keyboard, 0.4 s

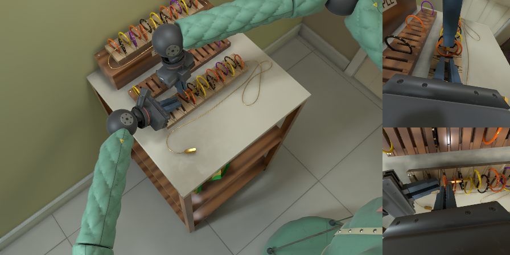R -53 939 565, 12 99 -12, 67 1 74, 3. L -74 981 538, 70 43 57, 63 0 -78, 10. Camera 1017, -2 91 42, 100 2 0

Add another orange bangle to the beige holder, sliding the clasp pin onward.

R> a1 f15 s1 x3
